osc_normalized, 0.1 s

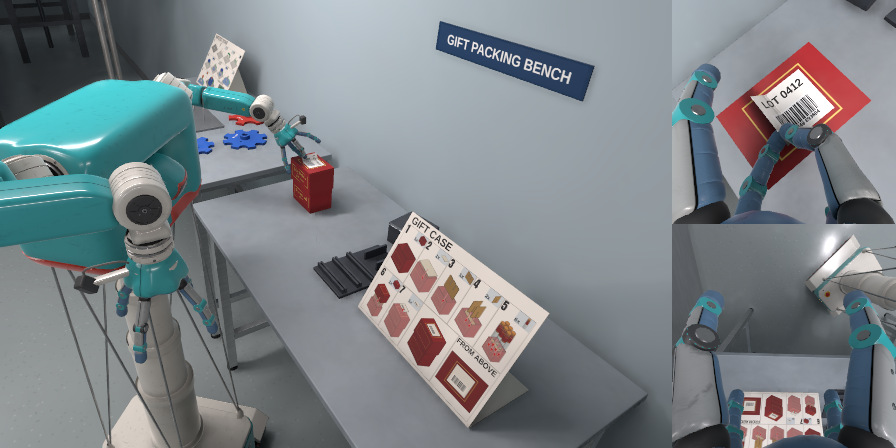R 338 -397 387, -1 1 -100, 0 100 1, 126, tips 0 -73 123, 72 0 123, 0 72 123, -72 0 123. L 290 606 181, 63 11 -77, 59 -71 38, 0, tips 0 4 122, 75 0 122, 0 -4 122, -76 0 122. Base. Camera 672 -862 916, -14 82 -56, 98 20 4

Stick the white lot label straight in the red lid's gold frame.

[0.000, 0.000, 0.000, 0.000, 0.000, 0.000, -1.00, 0.000, 0.000, 0.000, 0.000, 0.000, 0.000, 0.000, 0.000, 0.000, 0.000, 0.000, 0.000, 0.006, -0.007, -0.003, 0.064, 0.061, -0.002, 1.00, 0.000, 0.010, 0.002, 0.000, 0.000, 0.000, 0.000, -0.009, 0.001, 0.000, 0.000, 0.000, 0.000, 0.000, 0.000]
